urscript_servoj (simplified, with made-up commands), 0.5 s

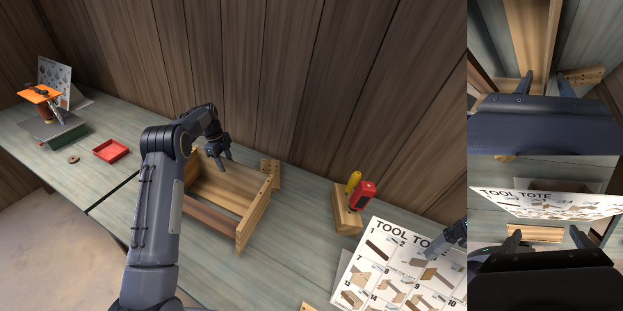R joints 17 5 12 98 -21 77 1, 391 -320 311, -1 0 -100, -1 -100 0, 100. L joints 10 57 -11 46 9 80 65, 618 301 147, -5 -35 -93, 99 -13 0, 50. Torso joints 504. Base. Head 23 42. Camera 50 32 765, 68 29 -67, 38 -92 0
right: servoj([0.2886, 0.0809, 0.2128, 1.7191, -0.3748, 1.3376, 0.0159])
right: rq_move(24)
left: servoj([0.1813, 0.9883, -0.1850, 0.8106, 0.1530, 1.4008, 1.1364])
left: rq_move(140)
set_torso([0.504])
set_base([0.000, 0.000, 0.0000])
set_head([0.3946, 0.7344])

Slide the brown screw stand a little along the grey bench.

left: servoj([0.1866, 0.9680, -0.1875, 0.7334, 0.1506, 1.4971, 1.1416])
left: rq_move(141)
set_base([0.000, 0.000, 0.0001])
